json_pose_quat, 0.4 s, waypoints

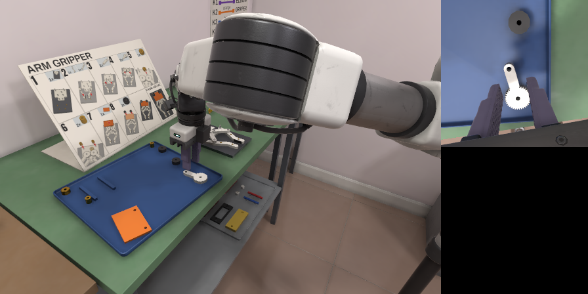R 727 34 51, 3 0 -100, 4 -100 0, 30. Base. Camera 362 499 467, 43 -73 -53, -85 -53 4
{"arm": {"position": [0.727, 0.034, 0.051], "rotation": [0.001, 1.000, 0.021, 0.016], "gripper": 0.030}, "base": [0.000, 0.000, 0.000]}

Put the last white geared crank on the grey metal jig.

{"arm": {"position": [0.726, 0.038, 0.016], "rotation": [0.000, 0.999, 0.035, 0.000]}}
